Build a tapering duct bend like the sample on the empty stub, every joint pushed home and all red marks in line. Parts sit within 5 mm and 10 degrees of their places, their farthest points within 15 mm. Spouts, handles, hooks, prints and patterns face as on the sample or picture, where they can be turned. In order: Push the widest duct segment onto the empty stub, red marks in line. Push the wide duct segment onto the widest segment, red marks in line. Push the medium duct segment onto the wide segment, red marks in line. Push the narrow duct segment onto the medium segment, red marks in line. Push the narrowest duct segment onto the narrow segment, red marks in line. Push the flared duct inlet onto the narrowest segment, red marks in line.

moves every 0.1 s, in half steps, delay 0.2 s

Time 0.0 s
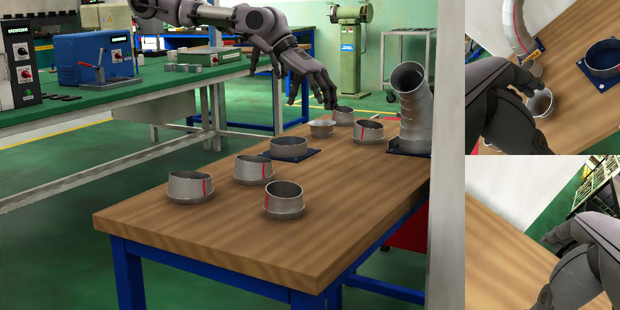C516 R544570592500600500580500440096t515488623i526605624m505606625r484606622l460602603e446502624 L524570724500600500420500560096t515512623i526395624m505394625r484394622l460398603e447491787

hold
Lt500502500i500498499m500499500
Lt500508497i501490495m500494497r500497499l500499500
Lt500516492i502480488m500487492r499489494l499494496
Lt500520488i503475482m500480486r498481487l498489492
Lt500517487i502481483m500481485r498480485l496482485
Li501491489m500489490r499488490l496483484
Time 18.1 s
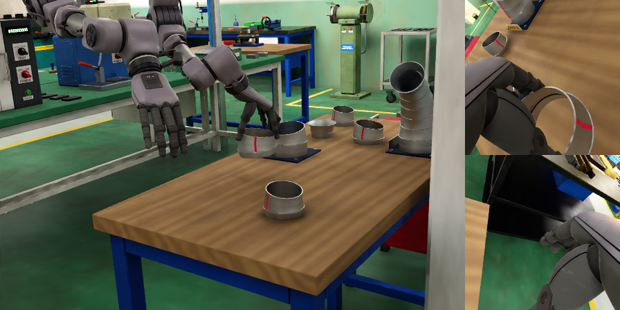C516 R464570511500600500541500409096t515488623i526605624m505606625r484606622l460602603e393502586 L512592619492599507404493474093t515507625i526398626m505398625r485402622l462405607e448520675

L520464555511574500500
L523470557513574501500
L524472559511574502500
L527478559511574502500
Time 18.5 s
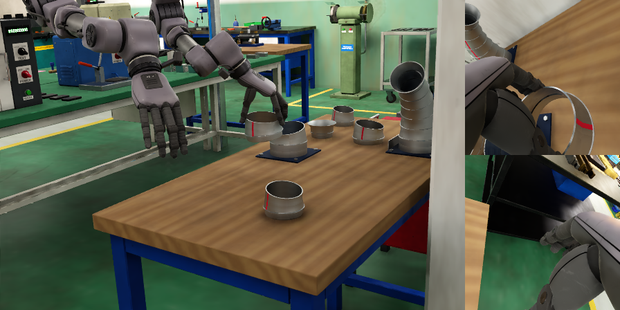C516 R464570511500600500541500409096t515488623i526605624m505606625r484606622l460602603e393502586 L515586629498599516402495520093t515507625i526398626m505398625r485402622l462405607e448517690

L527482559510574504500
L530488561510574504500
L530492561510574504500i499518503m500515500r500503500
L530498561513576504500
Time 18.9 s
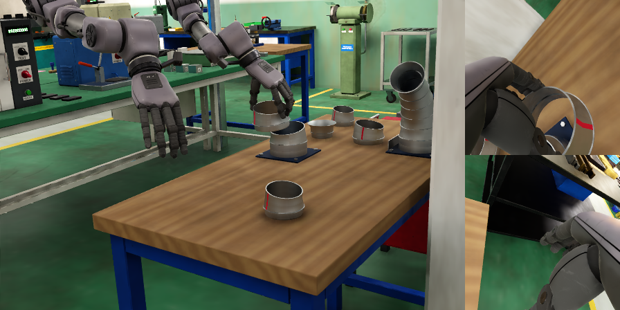C516 R464570511500600500541500409096t515488623i526605624m505606625r484606622l460602603e393502586 L521582643507597523430489570093t515507625i526398626m505398625r485402622l462405607e464504716

L530504558514576505500
L530510556517572505500
L528514549520566505500
L524516539520556505500
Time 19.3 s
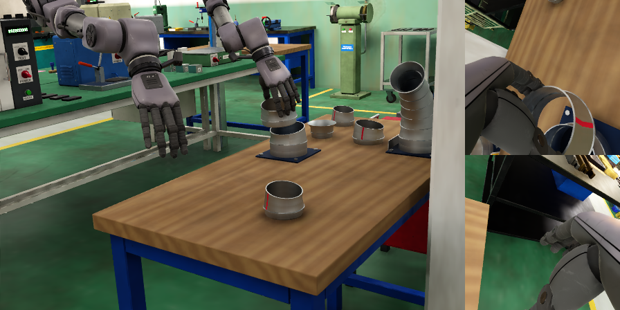C516 R464570511500600500541500409096t515488623i526605624m505606625r484606622l460602603e393502586 L527583655517595525476479595093t515506625i525399626m505398625r485402622l462405607e482489726

L516514526516542504500
L510508515509524503500
L504502504504510501500
Lt501466502i499516503m500516500r500504500
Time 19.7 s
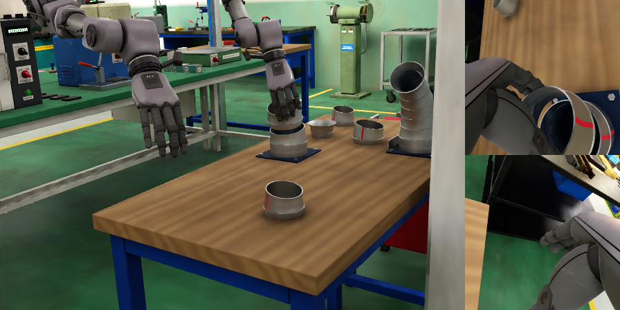C516 R464570511500600500541500409096t515488623i526605624m505606625r484606622l460602603e393502586 L531587661523593529506469595093t515506625i525399626m505398625r485402622l462405607e491485726

hold
hold
L500500503500502494500i499517503m500517500r500505501
L499502504500504492500
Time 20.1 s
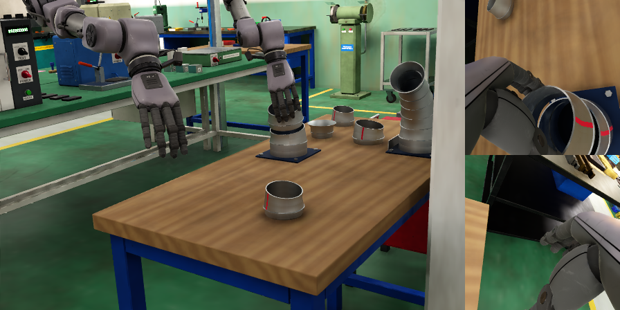C516 R464570511500600500541500409096t515488623i526605624m505606625r484606622l460602603e393502586 L531587661523593529507468595092t515505625i526398626m505397625r485402622l462405607e491486725

L497502506500504492500
L502502504
L503506503498502496500
L503512503500500497500t500467502i500517503r499504501
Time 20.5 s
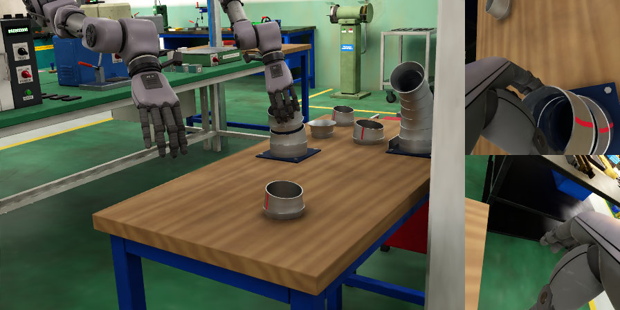C516 R464570511500600500541500409096t515488623i526605624m505606625r484606622l460602603e393502586 L531588662528592528508469595092t515506625i526399626m505397625r485402622l462405607e488487726

L501516501i500517503r499504501
L503520503i500517503r499504500
L503524506i500517503r499504500
L503530508i500516503r499504500
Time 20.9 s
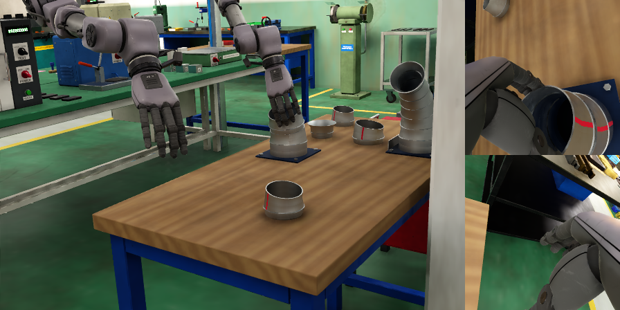C516 R464570511500600500541500409096t515488623i526605624m505606625r484606622l460602603e393502586 L532591662529592528507469595092t515506625i525399626m505398625r485402622l462405607e486490724

L502530510i500516503r499505501
L500530511t501467502i500516503r499505501
Lt502463502i499516503m500513500r500504500
L499524513
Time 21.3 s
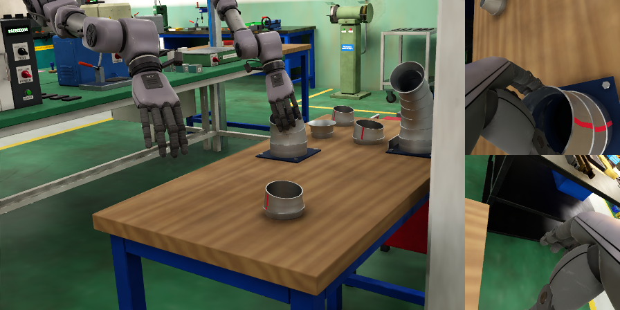C516 R464570511500600500541500409096t515488623i526605624m505606625r484606622l460602603e393502586 L532595662529592527508470595093t514508624i525400626m505399625r485403622l462405607e484492723

hold
hold
L502518510t501472504i499512503m500509501
L502514507t500491502i500504501m500503500r500501500
L502510507t500499500i500501500m500499500r500499500
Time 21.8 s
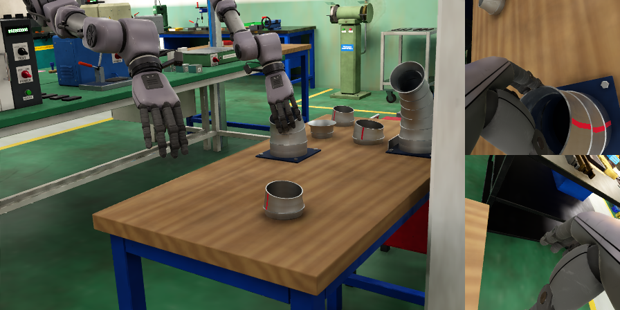C516 R464570511500600500541500409096t515488623i526605624m505606625r484606622l460602603e393502586 L532595663529592527507469595093t514508624i525399626m505399625r485403622l462405607e483493722

L502506507500500500500t501498500i500501500l500499500
L502502507t501497500i500501500m500498500r500498500
L500496506501500499500t501498500i500501500m500498500r500498500l500499499
L496480499t500501499i500498500m500496500r500496500l499497499
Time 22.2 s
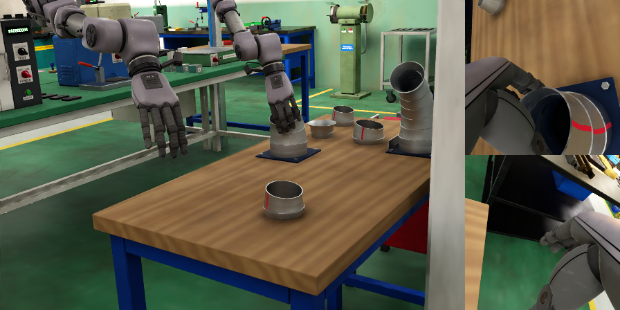C516 R464570511500600500541500409096t515488623i526605624m505606625r484606622l460602603e393502586 L532596662529592527508470595096t513512623i526397625m505399625r485402622l462404607e483493722

L490462493501498499500t500508496i501491495m500492498r499493500l499494497
L494456486499494501500t500511495i501488493m500489496r499488497l497489494
L501462482496486504500t501508497i501492496r499489496l498490494
L529462475492470506500t501503499m500496498
